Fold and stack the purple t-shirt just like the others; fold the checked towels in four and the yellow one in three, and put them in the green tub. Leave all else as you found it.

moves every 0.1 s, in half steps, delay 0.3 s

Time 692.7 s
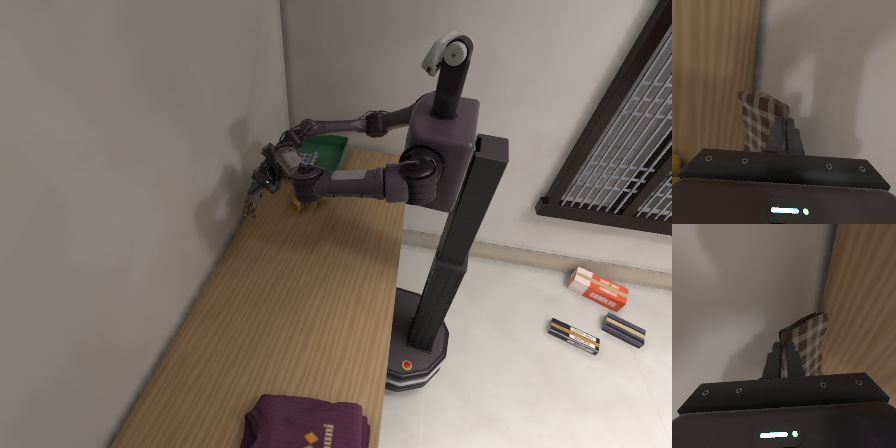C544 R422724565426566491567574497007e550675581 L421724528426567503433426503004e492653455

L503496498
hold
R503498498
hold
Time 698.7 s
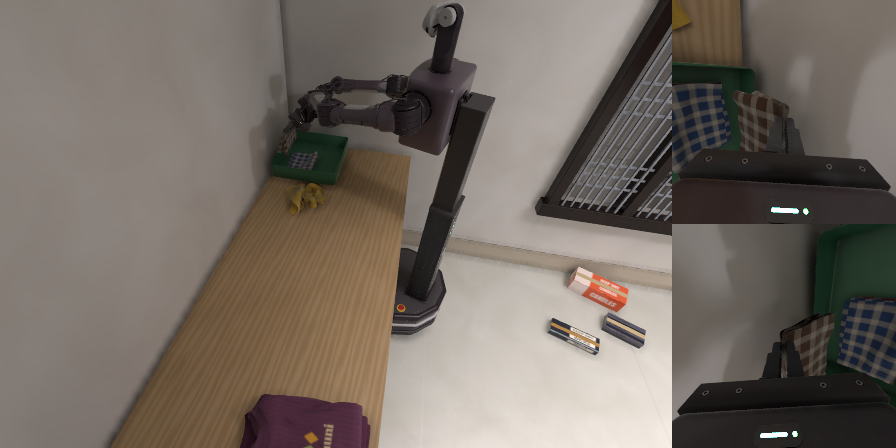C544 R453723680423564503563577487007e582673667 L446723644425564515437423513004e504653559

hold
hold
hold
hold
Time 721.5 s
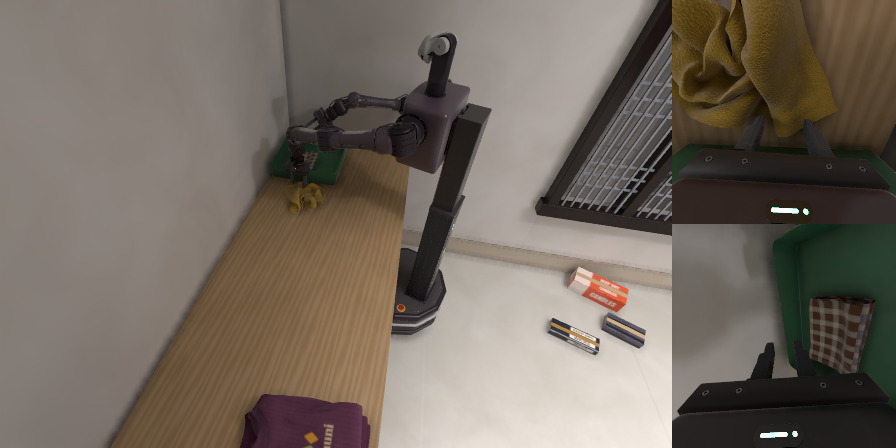C544 R472737675421561506559578482027e604701675 L463780609500600500403500526056e504680555

hold
hold
hold
hold
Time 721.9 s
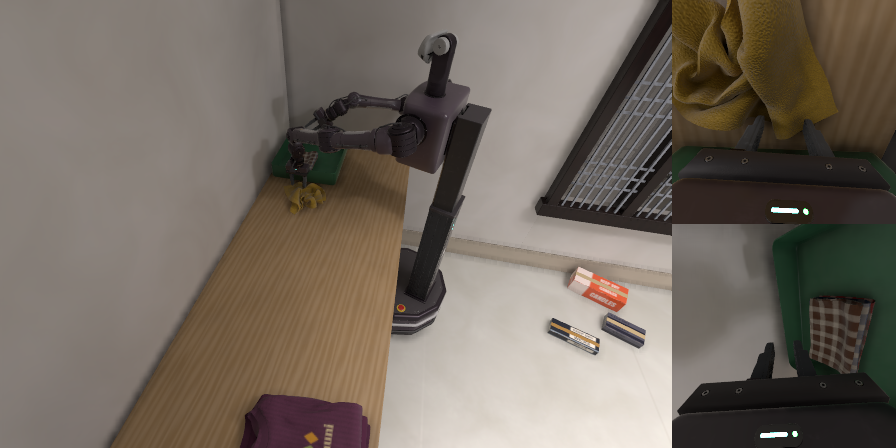C544 R472737675421561506559578482027e604701675 L463781610500600500403500526056e504680556

L504496493
L506496492
hold
hold
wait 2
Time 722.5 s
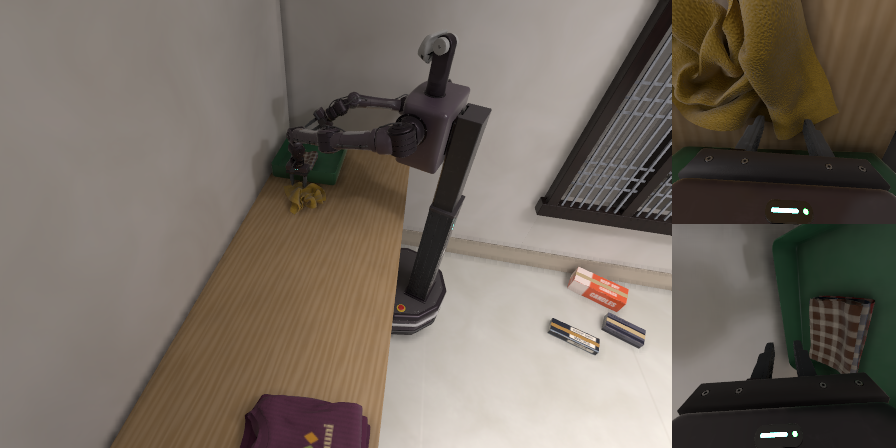C544 R472737675421561506559578482027e604701675 L463781609500600500403500526056e503680555

L503500494
L503502494
L504502496
L504500496500500500490
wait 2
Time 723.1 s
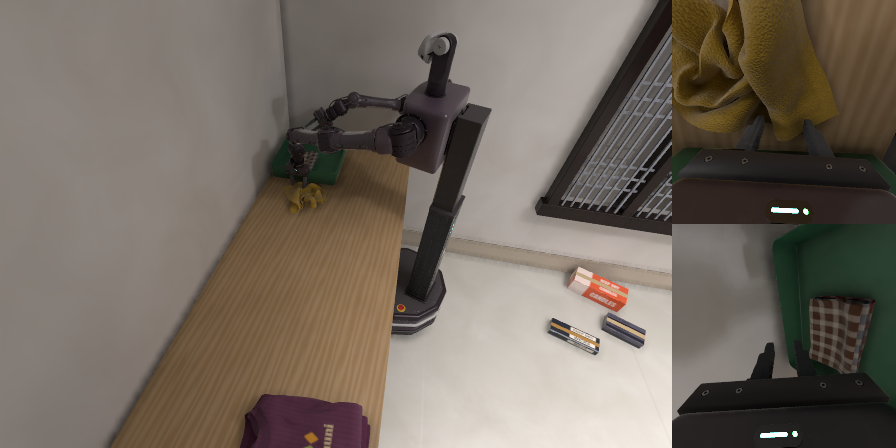C544 R472737675421561506559578482027e604701675 L463781609500600500403500526056e504680555

hold
hold
L504500496
L504502496500500500491
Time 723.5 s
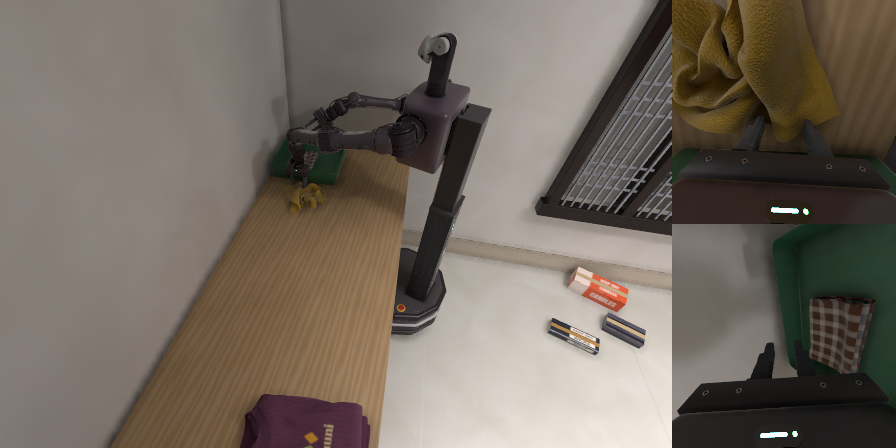C544 R472737675421561506559578482027e604701675 L463782609500600500403500526046e504680555

L504502496
L504500496
L503500494
L503500494501500501490
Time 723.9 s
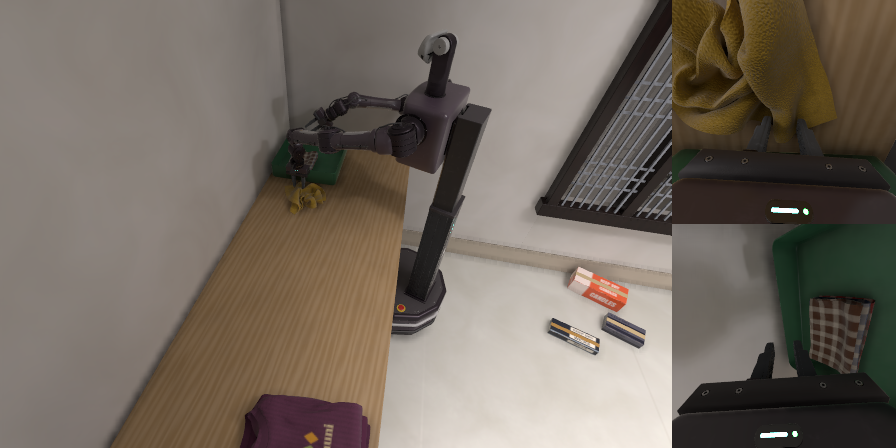C544 R472737675421561506559578482027e604701675 L463782609500600500403500526037e504681556

hold
L504500496
hold
L504502496500500500492
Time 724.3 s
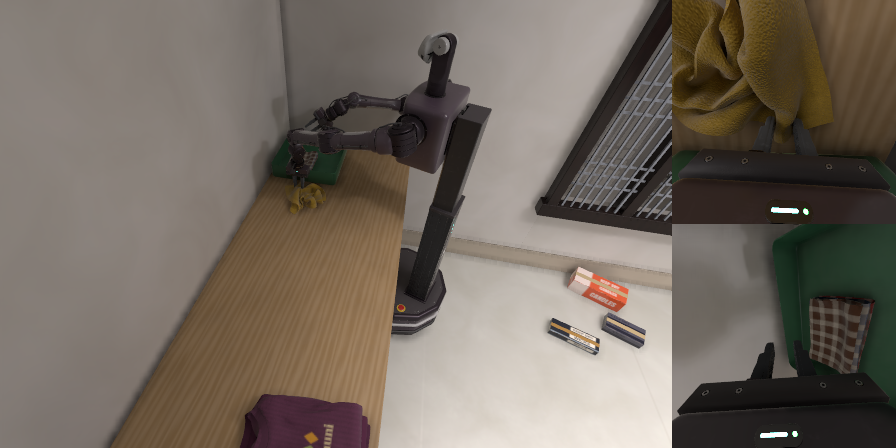C544 R472737675421561506559578482027e604701675 L463783609500600500403500526027e504681555

L503502494
hold
L503502494
hold
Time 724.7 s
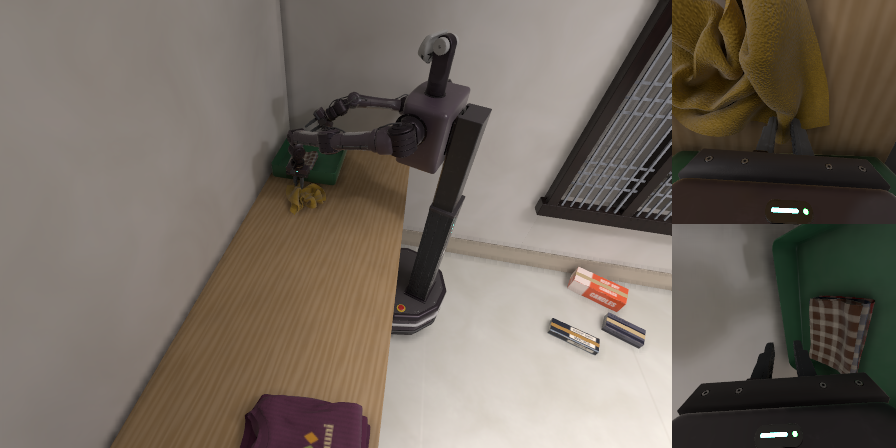C544 R472737675421561506559578482027e604701675 L463783609500600500403500526020e504681555

L506502494
hold
L503504494
L503504494500500500490
hold
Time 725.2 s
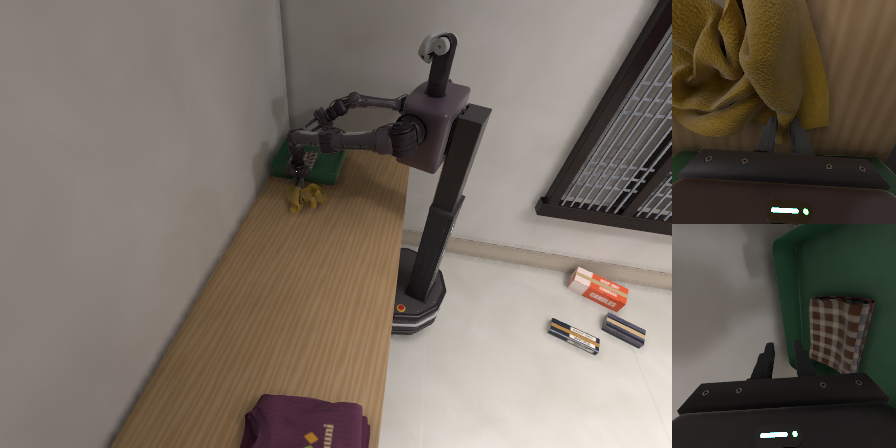C544 R472737675421561506559578482027e604701675 L463783609500600500403500526020e504681555

L504502493
hold
hold
hold
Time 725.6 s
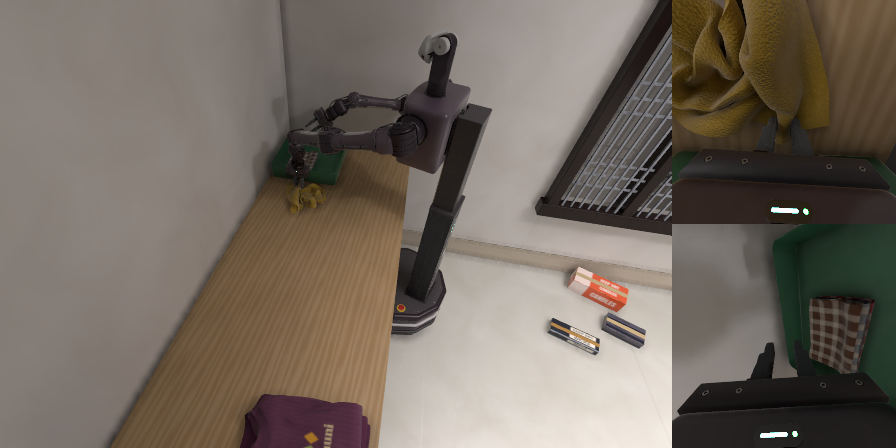C544 R472737675421561506559578482027e604701675 L463783609500600500403500526020e504681555

L504504496499500499493
L504502496499500499493
L506502494500500500494
L506502494501500499494
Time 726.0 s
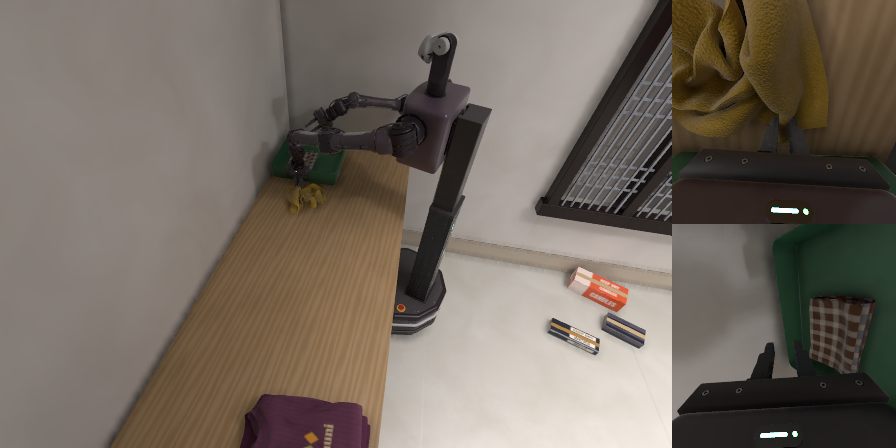C544 R472737675421561506559578482027e604701675 L463783609500600500403500526011e505681556

L506502494501500499495
hold
hold
hold
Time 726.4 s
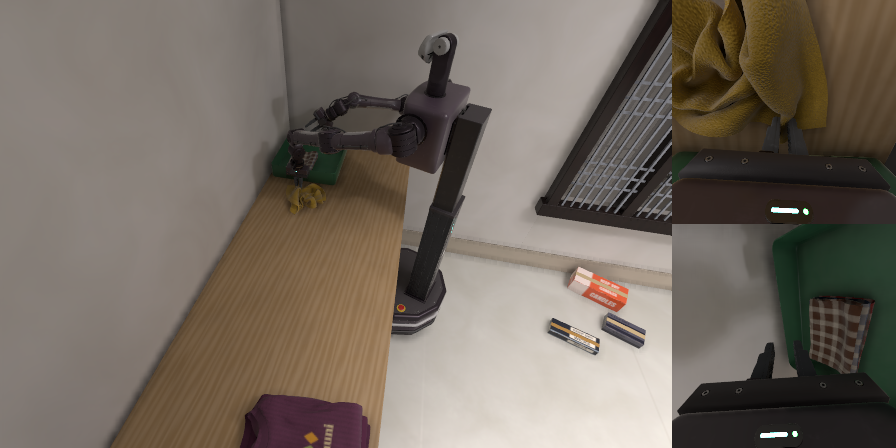C544 R472737675421561506559578482027e604701675 L463783609500600500403500526011e504681556

L506502494
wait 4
L506500494
L506494494
L506486492
L506476492
L506462489
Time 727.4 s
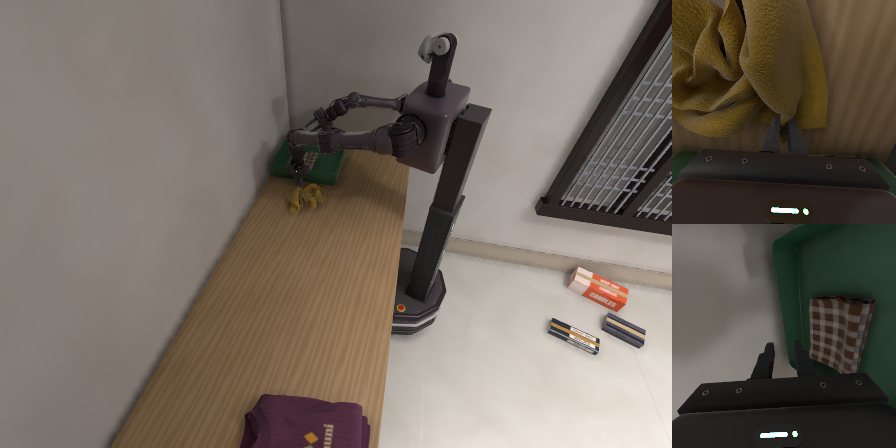C544 R472737675421561506559578482027e604701675 L463783608500600500403500525011e504681555

L507454487
L506450486
L507446485500502500500
L508438479501504507500
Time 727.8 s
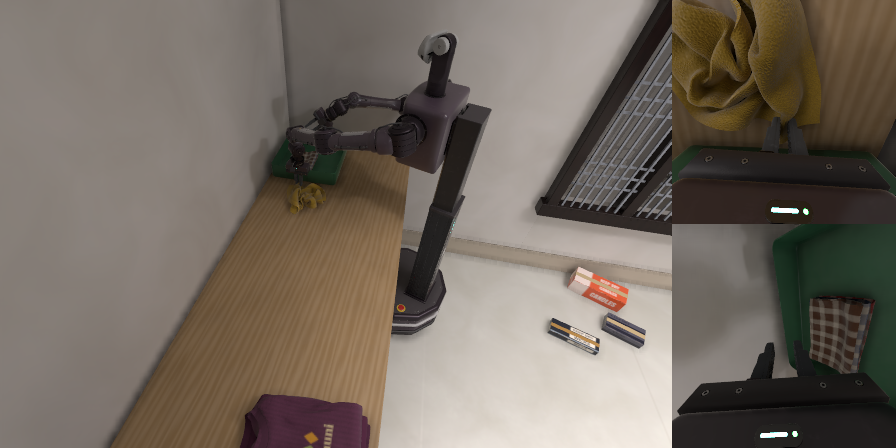C544 R472737675421561506559578482027e604701675 L463775607500600500403500525010e500677548

L508430473502508514500
L509420466501510518500
L511412462502508520500e485442437
L515408464502508520500e489424445
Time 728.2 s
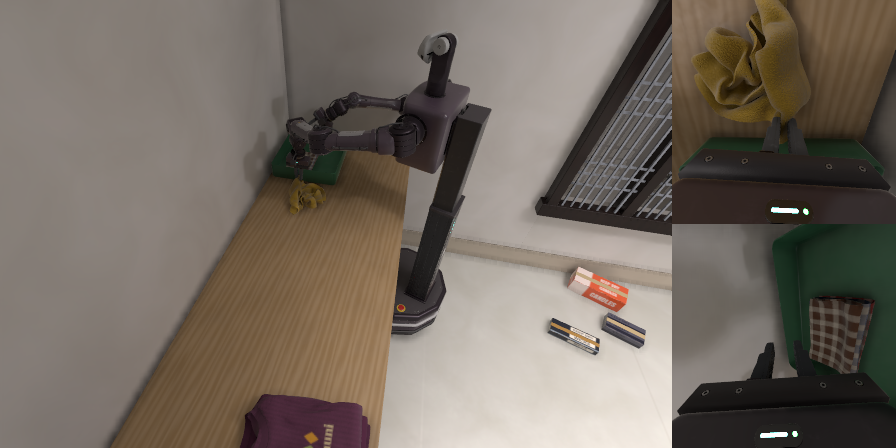C544 R472737675421561506559578482027e604701675 L465762603494600501404494528010e495670536

L515408469504510518500e498414455
L516414479505510520500e504424463
L516420490507510521500
L514422503511510523500e506462472
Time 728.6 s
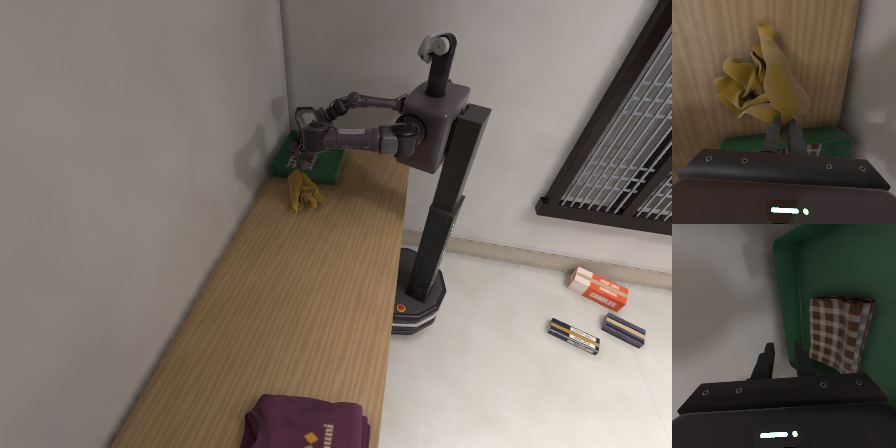C544 R472737675421561506559578482027e604702675 L467742595479598505408479534010e492654522

L514424512515510524500e511454473
L515422519516512526500e512454478
L518424524515512527500
L518426533515510527500
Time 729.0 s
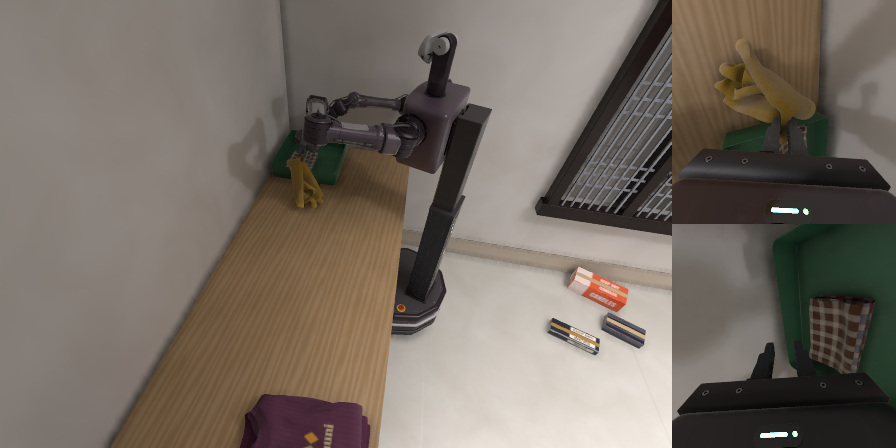C544 R472737675421561506559578482027e604701675 L470725596463592515417460538010e494643514

L516430537516510526500
L516436540515510524500
L515446539514508520500
L511460529508506514500
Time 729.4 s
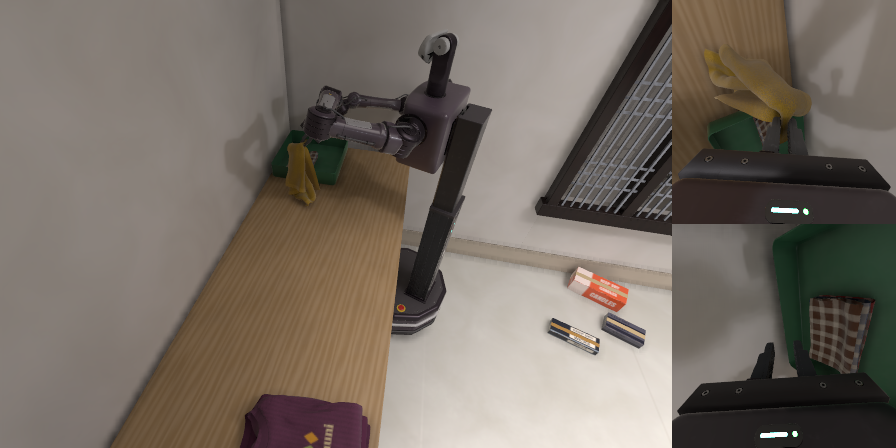C544 R472737675421561506559578482027e604701675 L473709602447580529430440539010e496637512

L508476517505504509500
L504488507
L503496500
hold
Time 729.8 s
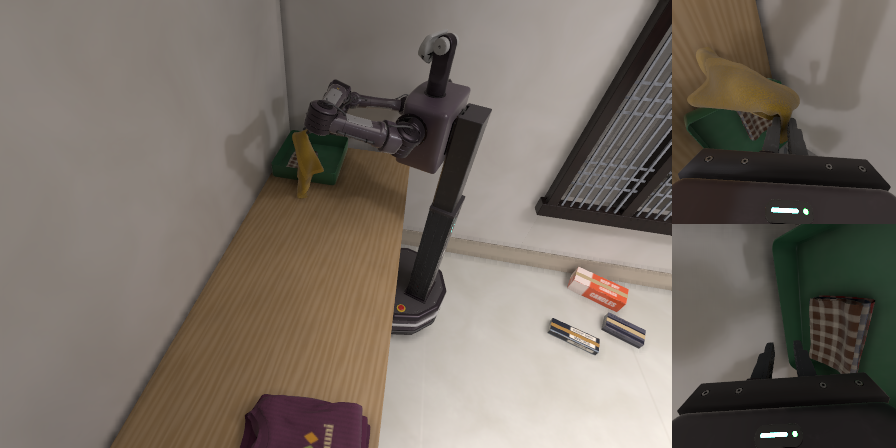C544 R472737675421561506559578482027e604701675 L475700609440571537439430537010e497634514

hold
hold
hold
L500500500
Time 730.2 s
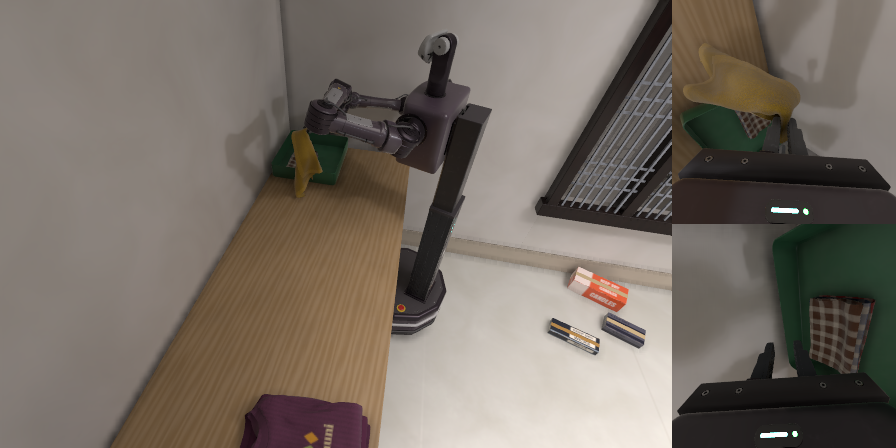C544 R472737675421561506559578482027e604701675 L475699609440571537439430537010e497634514

hold
hold
hold
hold
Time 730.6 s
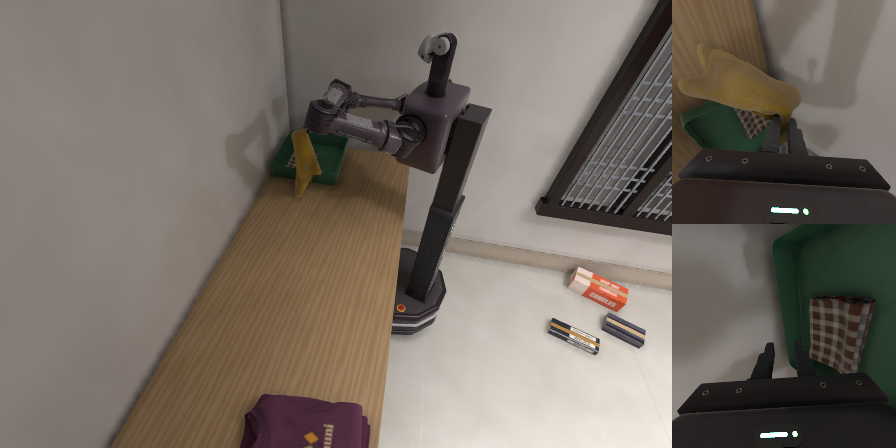C544 R472737675421561506559578482027e604701675 L475700610440571537439430537010e497634514

R501496499 L501496499
R501488499e494488500 L501488499e500484506
R501474499e494474500 L501474499e500470506
R503460500e496462498 L504462499e500464506
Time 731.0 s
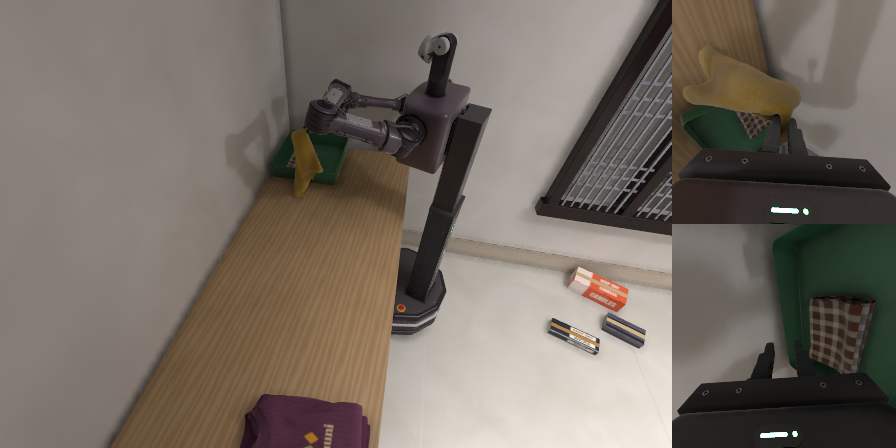C544 R472737675421561506559578482027e604701675 L475700610440571537439430537010e497634514

R504452499e496458498 L504454499e498460504
R503446497e494454500 L503444500e500456503
R501452499e493456498 L501448499e500458503
R501454499e493458498 L501454499e500460503
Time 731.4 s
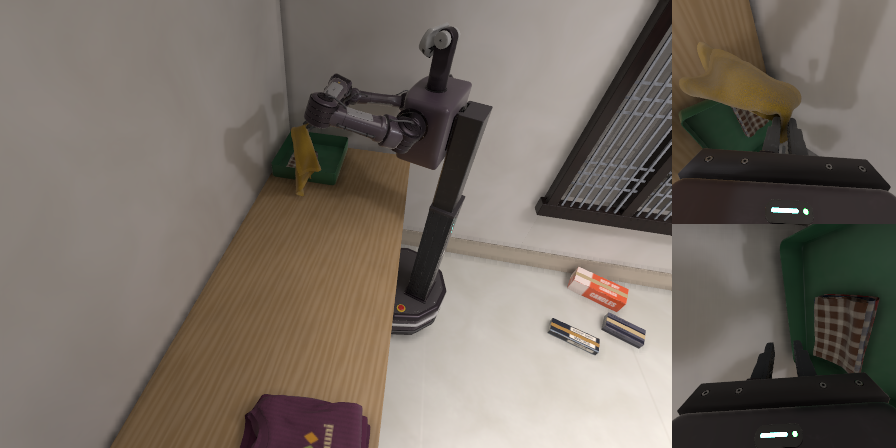C544 R472729675421561506559579482027e604694675 L475692610440571537439430537010e497626515

R503460497e494460497 L501462499e498464504
R501456499e496458498 L503458497e498462504
R501458499e493458498 L503456497e500460503
R503458497e493460498 L503458497e498462504
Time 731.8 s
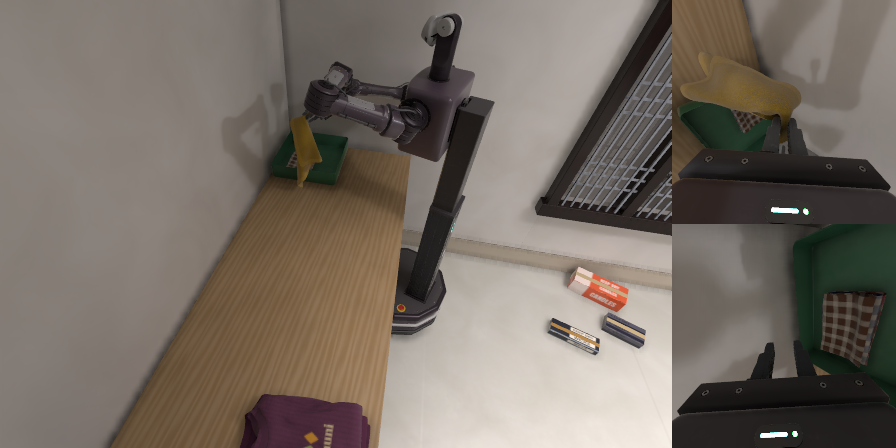C544 R472719675421561506559578482027e603684675 L475682610440571537439430537010e497616514

R503460497e494460497 L503460497e498464504
R501458499e494458497 L501458499e498462504
R501458499e494458497 L501458499e498460504
R501456499e494456500 L501456499e498460504
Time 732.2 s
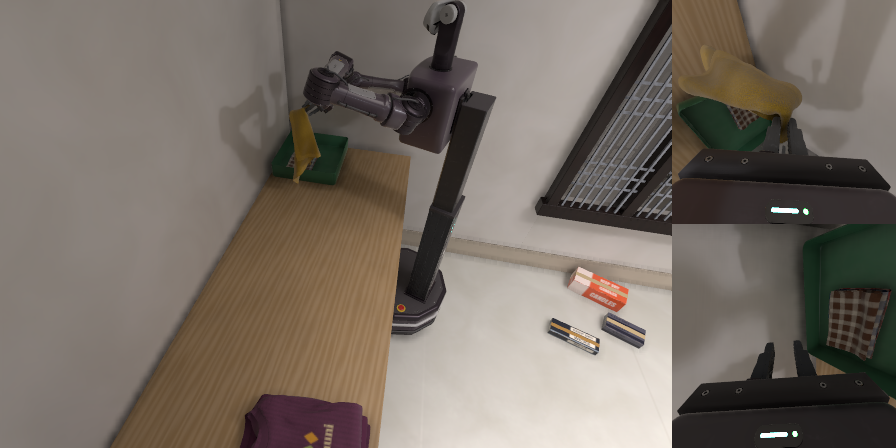C544 R472709675421561506559578482027e603675675 L475672610440571537439430537010e497607514

R503460497e496458498 L504458499e498462504
R504468499e496462496 L504468499e497466506
R503482500e496476496 L503484497e497480506
R501492499 L501494499500500503500
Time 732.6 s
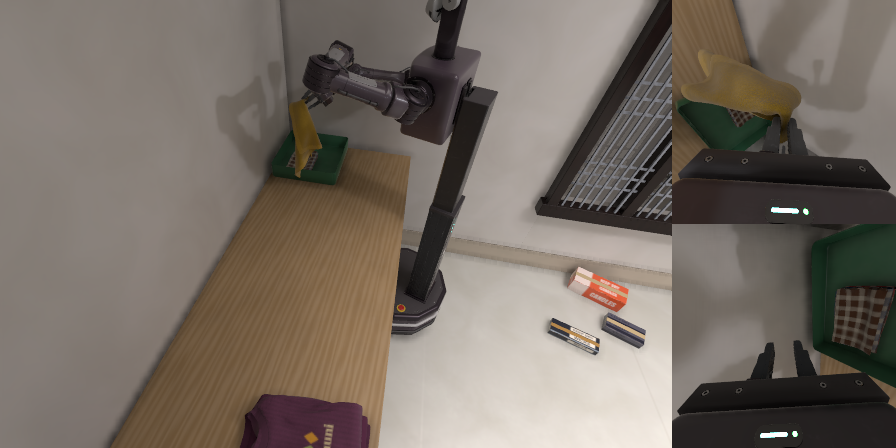C544 R472700675421561506559578482027e603666675 L475663610440571537439430537010e497598514

hold
hold
hold
hold
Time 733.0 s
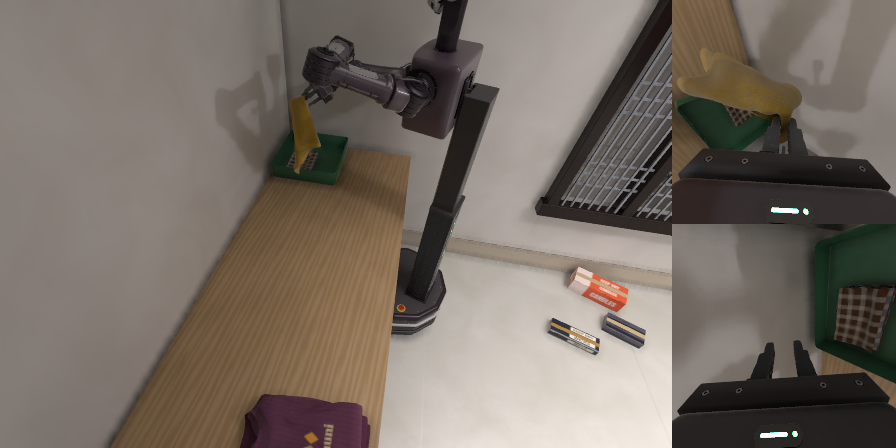C544 R472699675421561506560578482027e604663675 L475662610440571537440429537010e497595515

hold
hold
hold
hold
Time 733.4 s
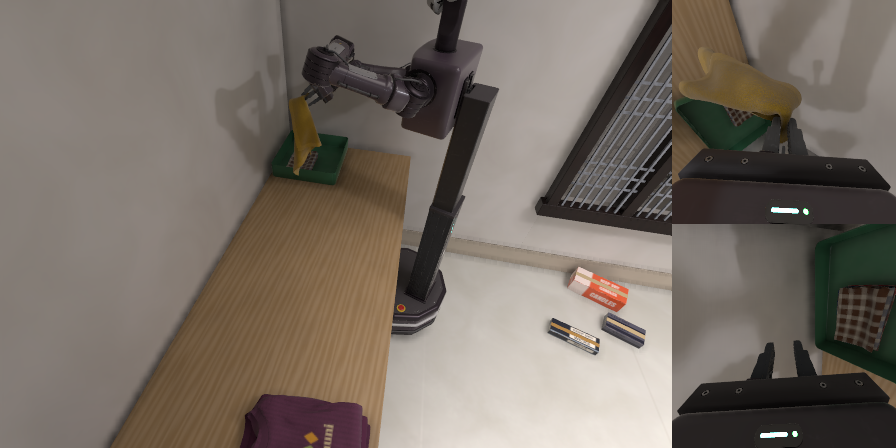C544 R472698675421561506559578482027e604663675 L475661610440571537440429537010e497595515

hold
hold
hold
hold
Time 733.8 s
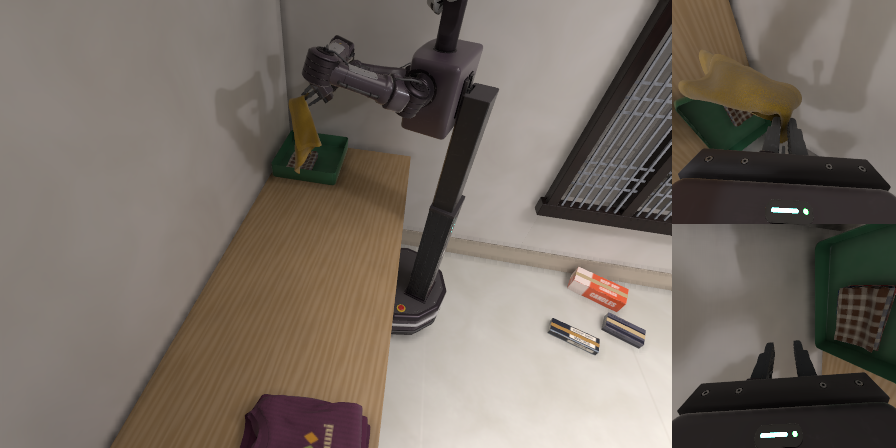C544 R472698675421561506559578482027e604663675 L475661610440571537440429537010e497595515

hold
hold
hold
hold
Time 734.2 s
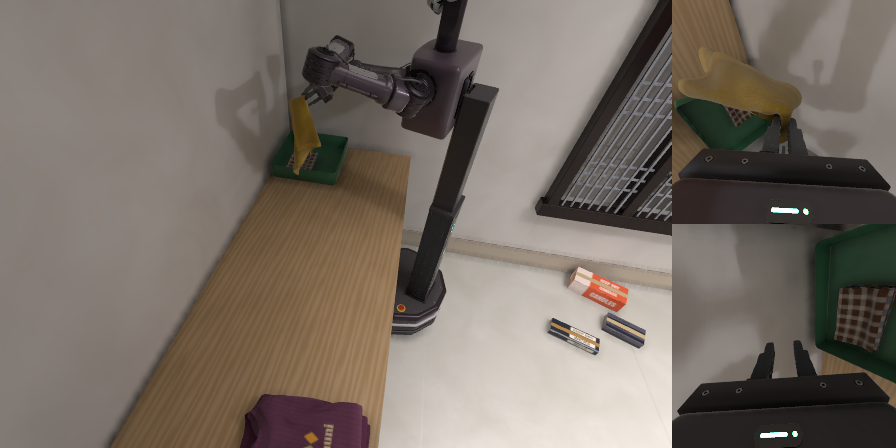C544 R472698675421561506559578482027e604663675 L475661610440571537440429537010e497595515

hold
hold
hold
hold
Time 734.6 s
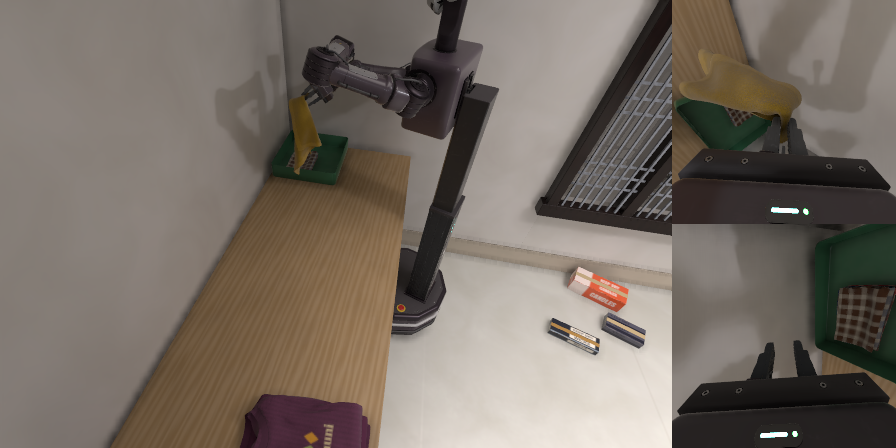C544 R472698675421561506559578482027e604663675 L475661610440571537440429537010e497595515

hold
hold
hold
hold
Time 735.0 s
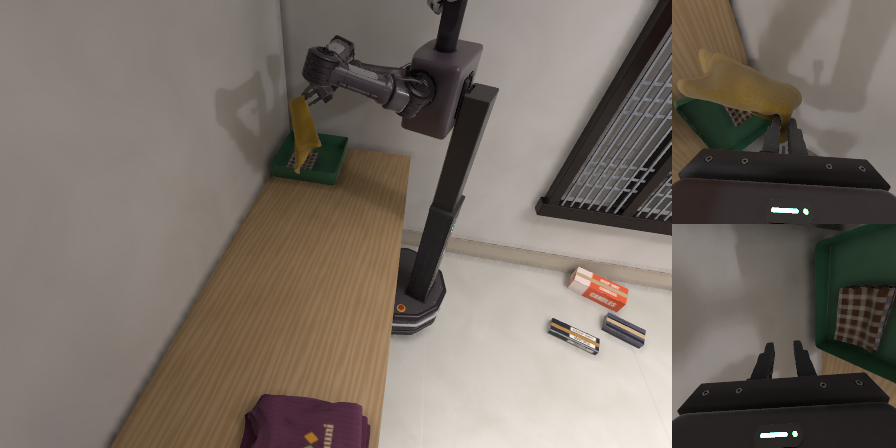C544 R472698675421561506559578482027e604663675 L475661610440571537440429537010e497595515

hold
hold
hold
hold
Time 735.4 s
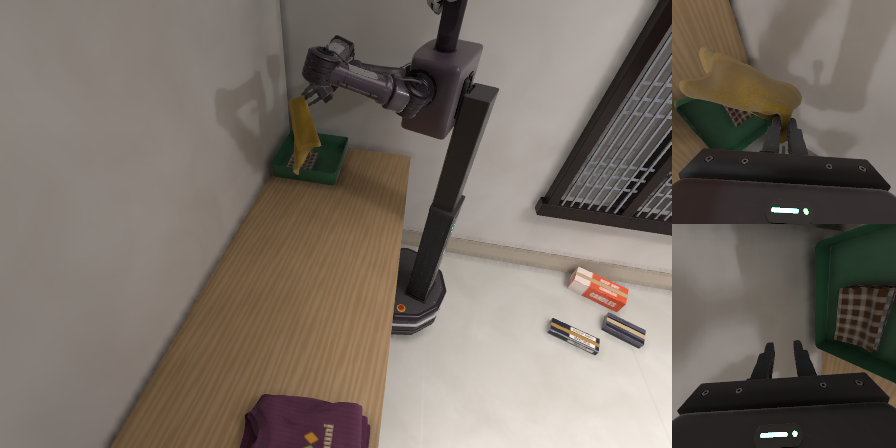C544 R472698675421561506559578482027e604663675 L475661610440571537440429537010e497595515

hold
hold
B499502501
B494507505
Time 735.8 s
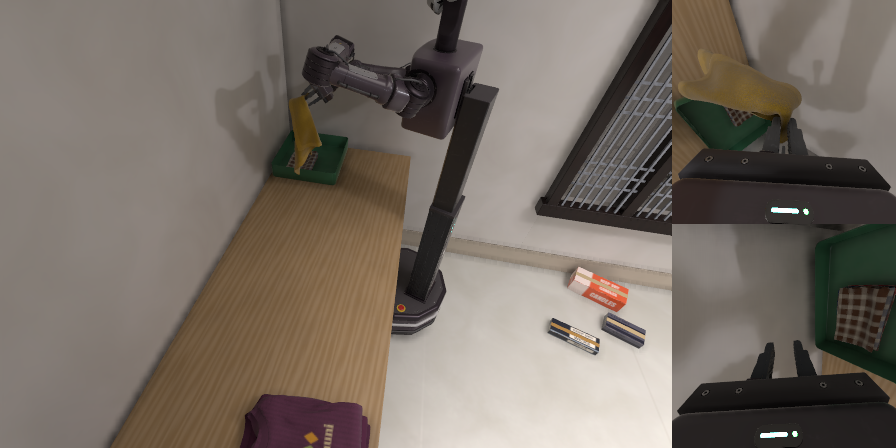C544 R472698675421561506559578482027e604663675 L475661610440571537440429537010e497595515

B487514511
B479522517
B472530523
B466536528
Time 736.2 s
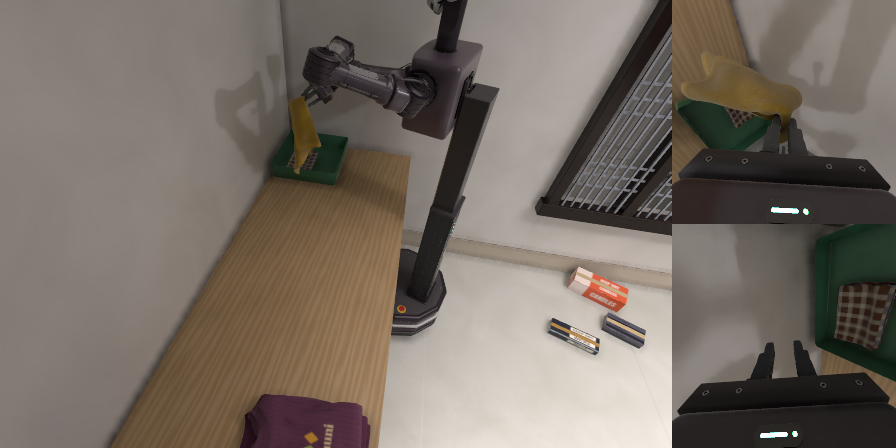C544 R471699671421561504560578483027e603663671 L475662605439571536439429537010e498595509

B462541532
B458544535
B456546536
B455546537
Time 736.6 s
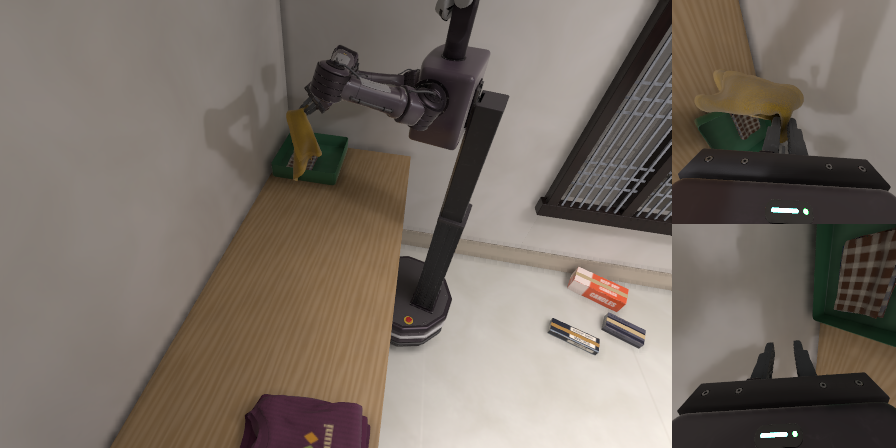C544 R467698636421561498561578488027e598663649 L476661571436570531437429531010e508595479

B456546537
B457545536
B460542533
B464538530
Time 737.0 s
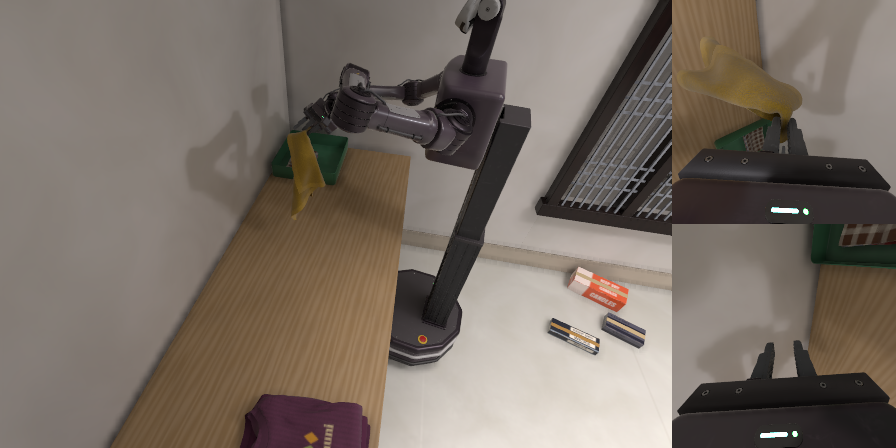C544 R466698591422561489562578495027e595663619 L483661528433571524434429524010e524595440

B470532525
B476526520
B483518515
B490511509
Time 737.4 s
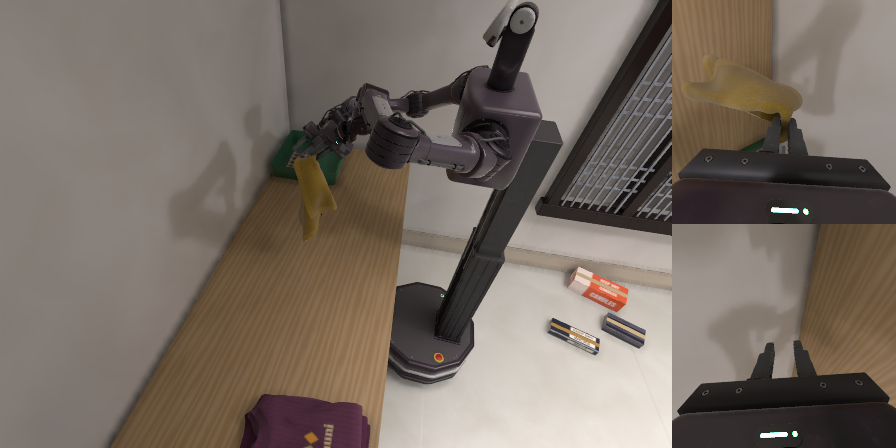C544 R469698553423561482562578501027e594663594 L492661492431570518432429517010e541595409

hold
hold
hold
hold
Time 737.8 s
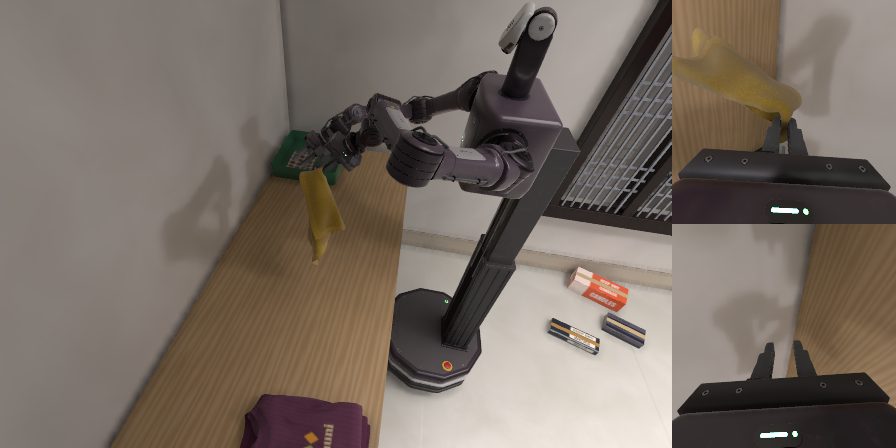C544 R471698542424561480562578503027e595663586 L495661481431570515431429515010e547595400

hold
hold
hold
hold
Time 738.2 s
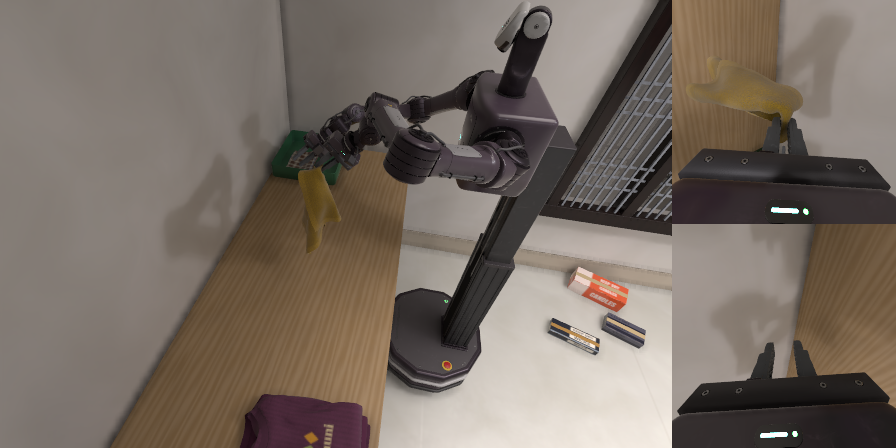C544 R470699544424561479562578503027e595663587 L495662483431571515431429515010e547595400

hold
hold
hold
hold
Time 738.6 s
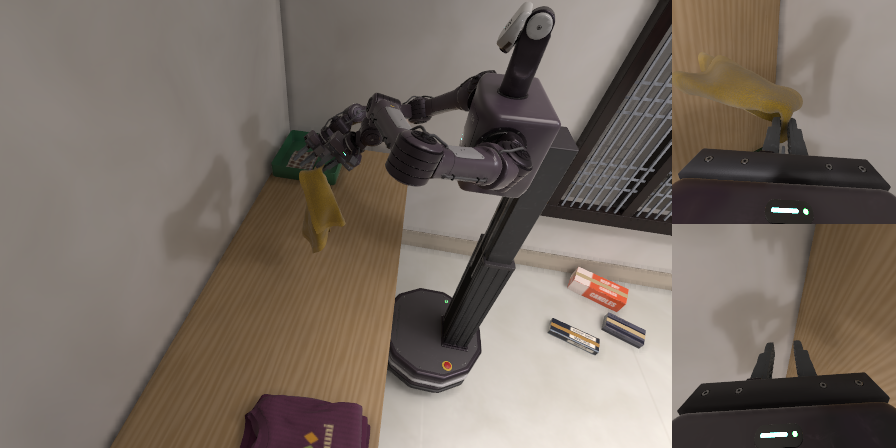C544 R470698543424561479562578503027e595663587 L495661482431570515431429515010e547595400

hold
hold
hold
hold
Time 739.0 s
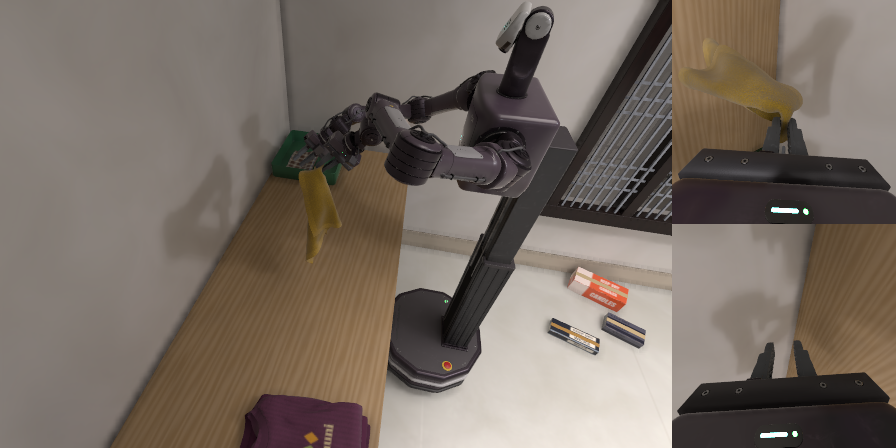C544 R470698543424561479562578503027e595663587 L495661482431571515431429515010e547595400

hold
hold
hold
hold
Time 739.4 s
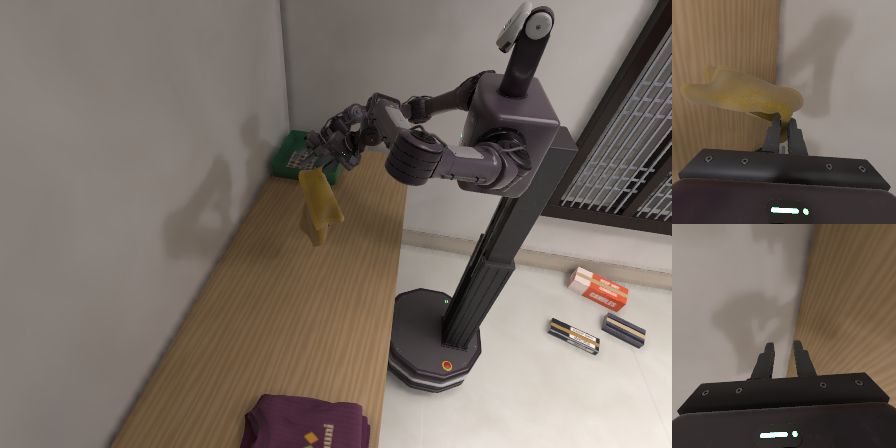C544 R470698543424561479562578503027e595663587 L495661482431571515431429515010e547595400

hold
hold
hold
hold
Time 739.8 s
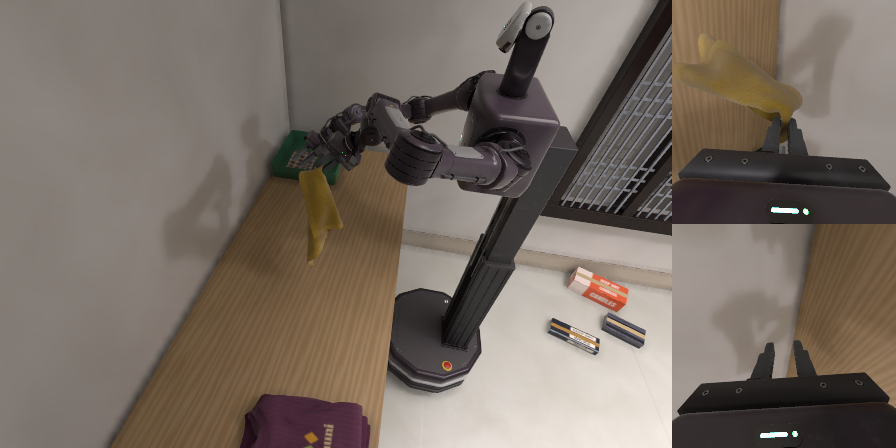C544 R470698543424561479562578503027e595663587 L495661482431571515431429515010e547595400

hold
hold
hold
hold
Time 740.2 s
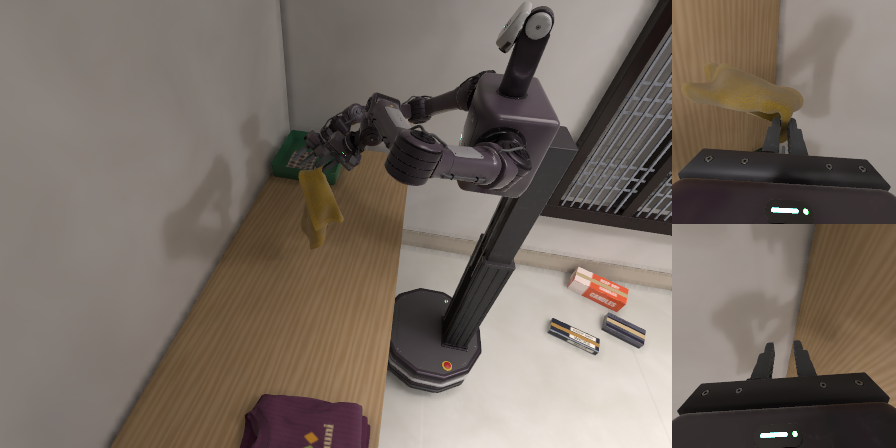C544 R470698543424561479562578503027e595663587 L495661482431571515431429515010e547595400

hold
hold
hold
hold
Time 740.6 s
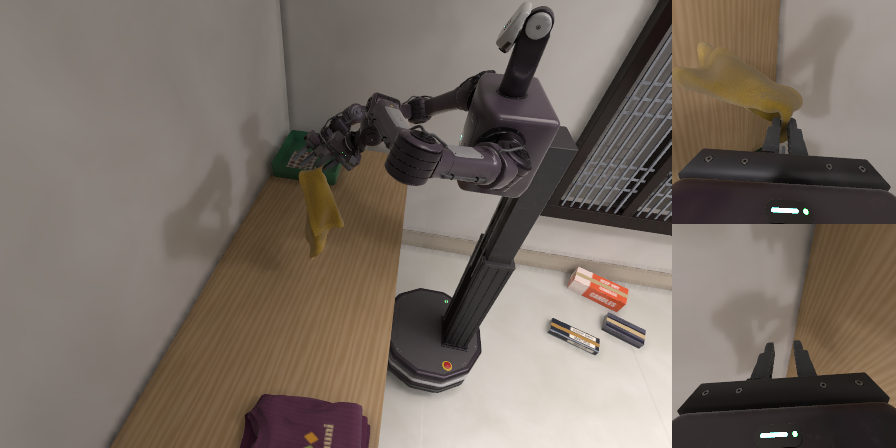C544 R470698543424561479562578503027e595663587 L495661482431571515431429515010e547595400

hold
hold
hold
hold
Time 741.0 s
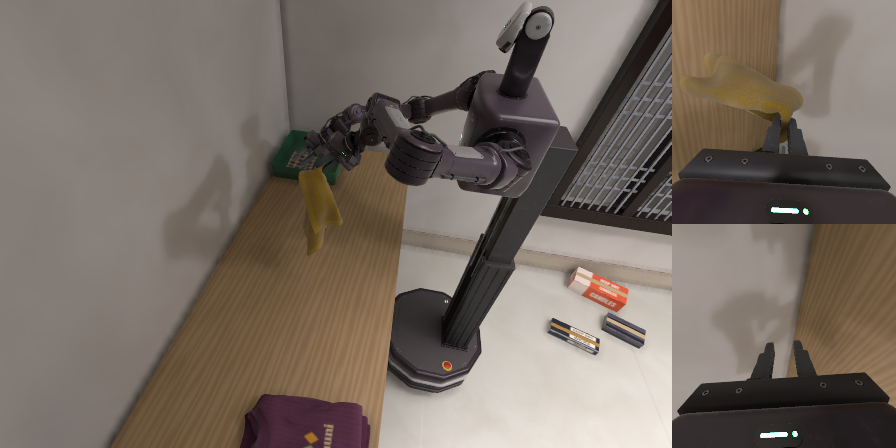C544 R470698543424561479562578503027e595663587 L495661482431571515431429515010e547595400

hold
hold
hold
hold
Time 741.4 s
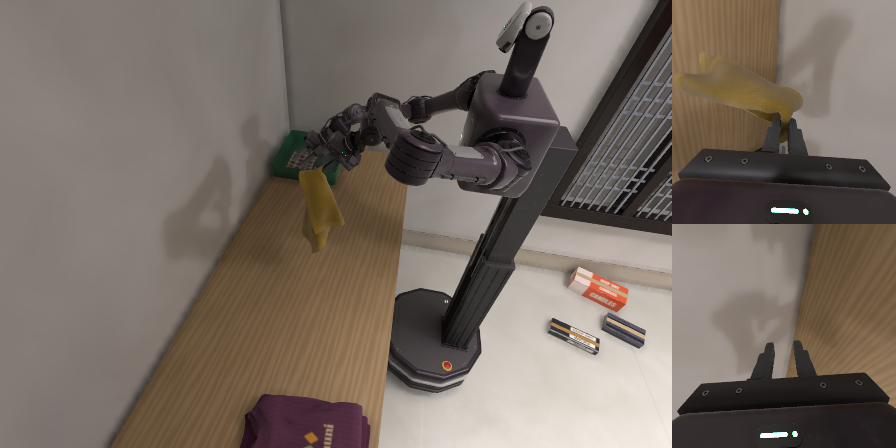C544 R470698543424561479562578503027e595663587 L495661482431571515431429515010e547595400

hold
hold
hold
hold
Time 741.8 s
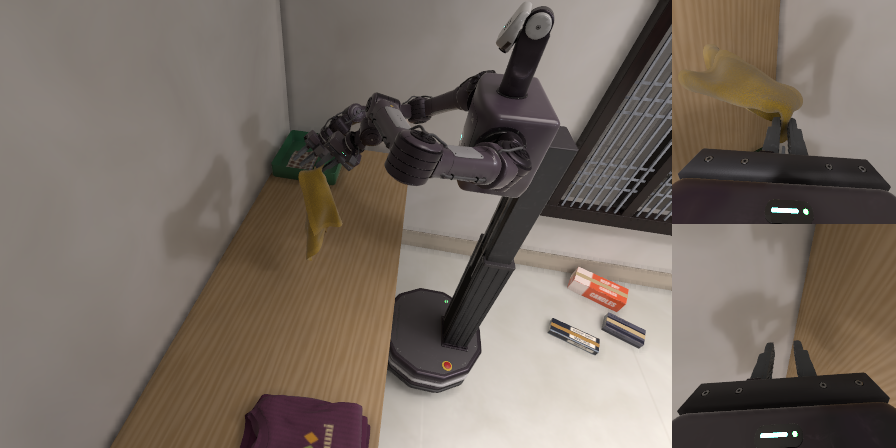C544 R470698543424561479562578503027e595663587 L495661482431571515431429515010e547595400

hold
hold
hold
hold
